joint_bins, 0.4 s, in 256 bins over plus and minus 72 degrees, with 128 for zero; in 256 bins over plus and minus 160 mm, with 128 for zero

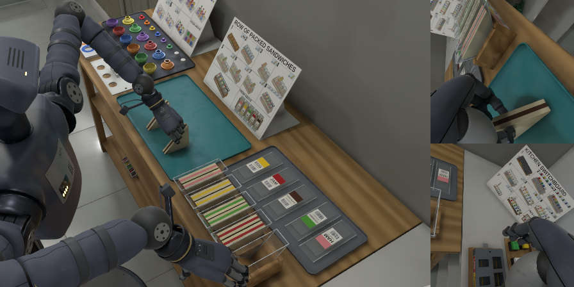R joints -15 131 24 121 96 -49 55, 492 -275 303, 0 0 -100, 100 0 0, 96, tips 15 -12 123, 21 106 124, 4 106 125, -13 107 122, -28 104 102. L joints 25 107 -62 128 98 -11 -54, 364 380 55, 30 17 -94, -51 86 0, 8, tips 16 -30 123, 16 -61 125, 7 -43 69, -10 -40 61, -21 -40 55. Torso joints 700. Base. Camera 492 -704 1111, 1 71 -71, 100 -1 0

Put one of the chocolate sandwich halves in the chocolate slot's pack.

128 128 128 128 128 128 128 255 128 128 128 128 128 128 128 128 128 128 128 128 128 128 128 132 132 129 131 135 124 125 0 128 127 128 128 129 129 128 128 124 128 128 126 127 128 126 128 128 128 128
